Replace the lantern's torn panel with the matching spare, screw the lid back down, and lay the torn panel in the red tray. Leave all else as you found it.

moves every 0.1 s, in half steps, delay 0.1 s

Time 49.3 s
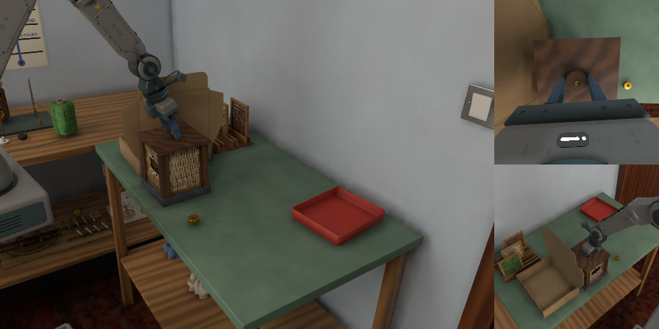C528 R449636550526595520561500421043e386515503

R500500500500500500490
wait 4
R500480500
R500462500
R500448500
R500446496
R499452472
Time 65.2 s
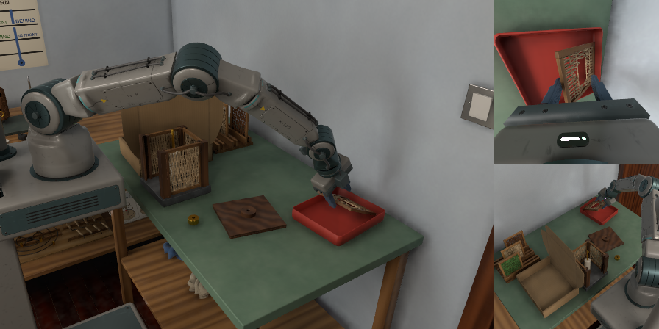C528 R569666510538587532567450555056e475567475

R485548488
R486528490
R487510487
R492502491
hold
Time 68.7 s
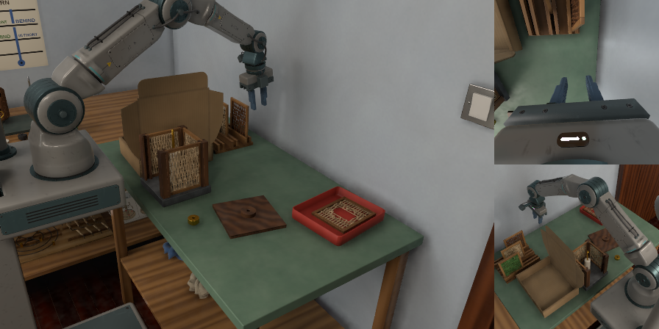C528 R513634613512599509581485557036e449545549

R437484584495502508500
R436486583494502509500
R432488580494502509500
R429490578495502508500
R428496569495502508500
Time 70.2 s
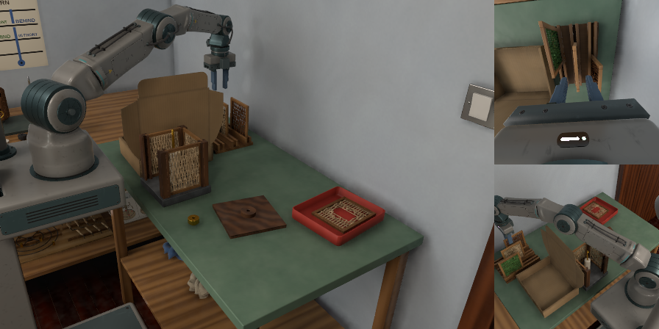C528 R479631649500600500584500555036e435563573

R499530498
R499550498
R500562500
R500562500
R500548500
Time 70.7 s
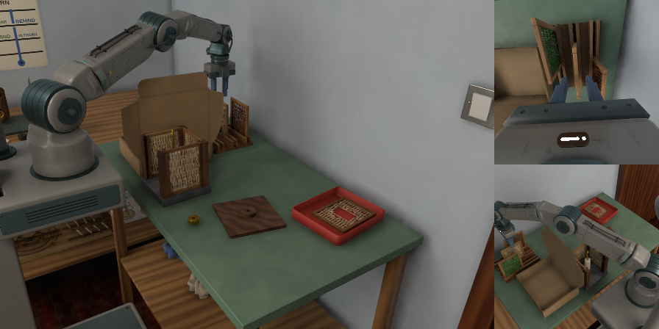C528 R479641649500600500584500555036e436566573

R500528500
R499512498
hold
hold
R500500500500500500465
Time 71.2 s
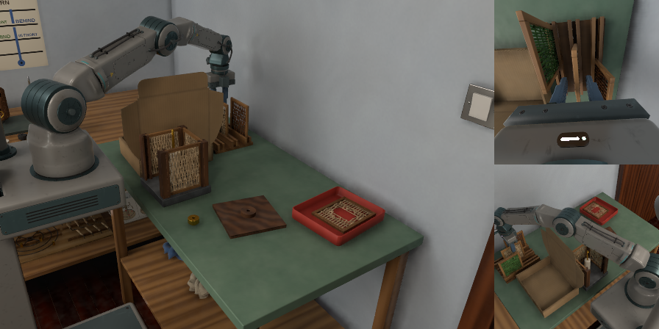C528 R478648649500600500584500555036e437568574

hold
R500500500
hold
hold
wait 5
R499478498
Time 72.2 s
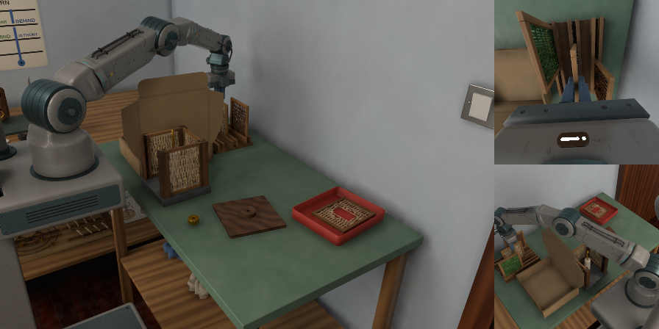C528 R479648649500600500584500555007e437568574

R499456498
R500440500
R500434500
R500432500501500497500
R499428498504500495500
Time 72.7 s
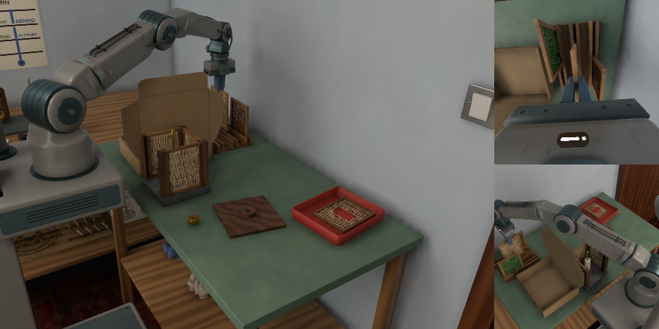C528 R478635649500600500584500555007e436564573

R493416497509500487500
R489402493512500478500
R481398488516500473500
R479408485517500475500
R482430486513500483500
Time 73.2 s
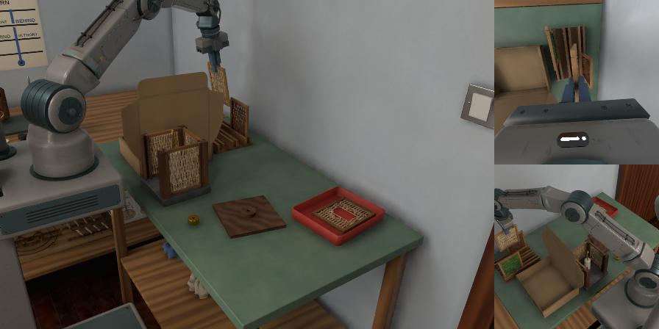C528 R476611647517598511582480554007e428542565

R485452488507500489500
R491478494
R497492499501500497500
hold
R500500500
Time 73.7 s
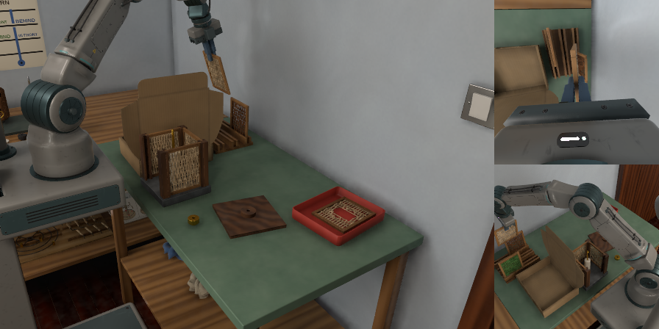C528 R473602645525596516580471553007e421530558

hold
B499500500
B491500500
B476500501
B461500502
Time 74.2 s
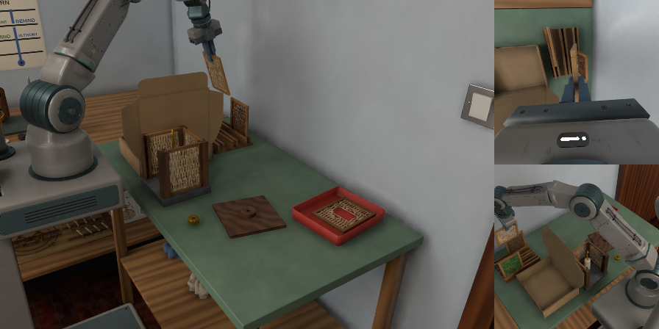C528 R472603644524596515580471552007e420530557

B450500505
B446499505
B449499504
B459499502
B474499500
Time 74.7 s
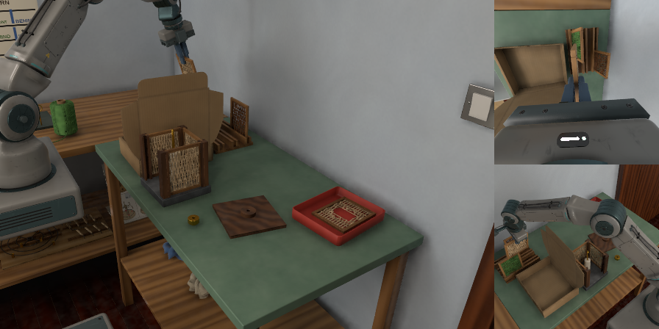C528 R448602630525596516580471553007e398530544

B490499500
hold
hold
hold
hold
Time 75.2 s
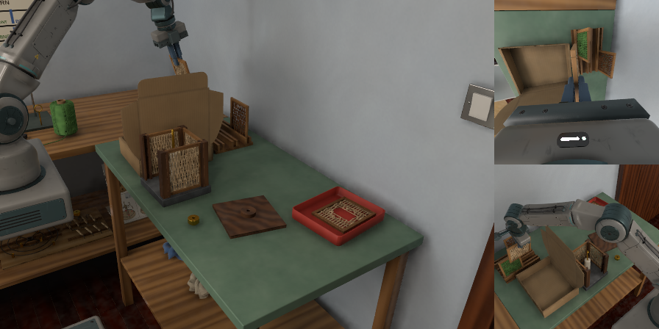C528 R445603628524596516580471553007e393530541

hold
R500496500 B500500500
R501478497
R498456494501500502500
R497434481505498504500
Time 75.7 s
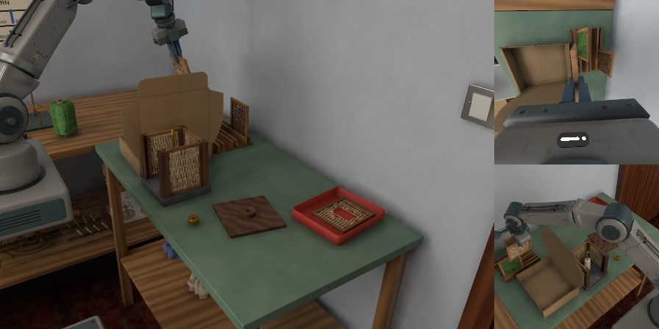C528 R445599628524596516580471553007e393530540

R497418469509498506500
R496408455513498509500
R494412445514498508500
R494418435512498504500
R493422429508498502500
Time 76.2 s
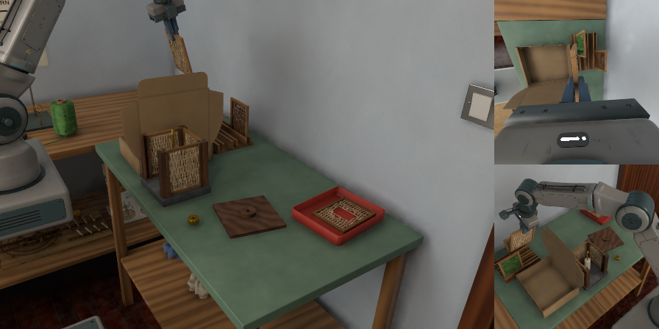C528 R443578617519595526580470552007e391519527

R493430422
R494436416497500499500
R493444410496500498500
R493450407496500498500
R493460403494500499500
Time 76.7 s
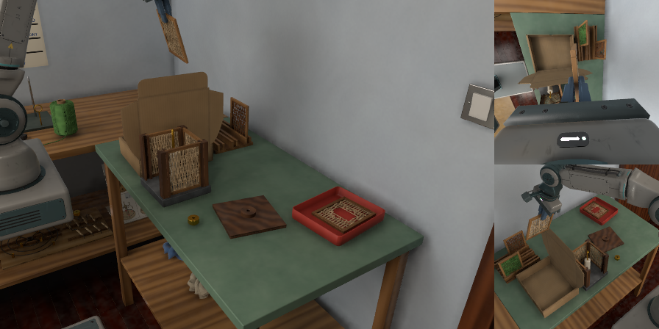C528 R441560595519594527580469552007e382507507

R494470400494500499500
R493484396494500499500
R492496394493502497500
R493516398493502497500
R493534403494500499500
